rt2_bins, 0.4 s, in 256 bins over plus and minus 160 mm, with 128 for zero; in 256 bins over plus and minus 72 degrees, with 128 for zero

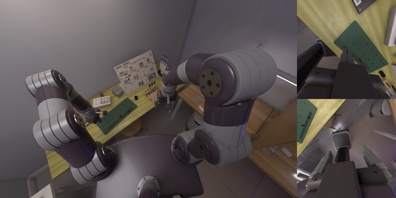R 317 -149 1115, 0 0 -100, 0 -100 0, 94. L 354 313 913, 0 0 -100, 96 -27 0, 1. Base. Camera 11 -9 1678, 54 -8 -84, -14 -99 0

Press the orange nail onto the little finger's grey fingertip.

0 128 128 128 128 128 128 0 147 158 157 129 128 66 254 128 128 128
